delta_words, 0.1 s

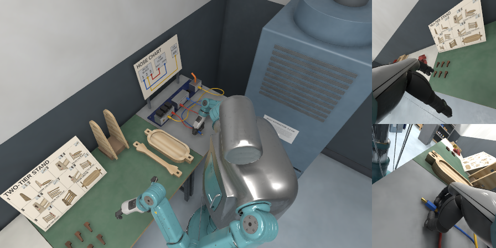R 79 1317 955, 4 100 -3, -72 0 -69, 13, tips 17 27 106, 17 66 108, 7 44 74. L -225 1029 325, 0 100 0, 99 0 15, 96, tips 15 12 123, 21 -106 124, 4 -106 125. Base. Camera 1315, 0 79 62, 100 0 0

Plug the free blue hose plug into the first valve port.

R down 3 tipaway 0 close 1t500499500i500500500m500500499 L right 0
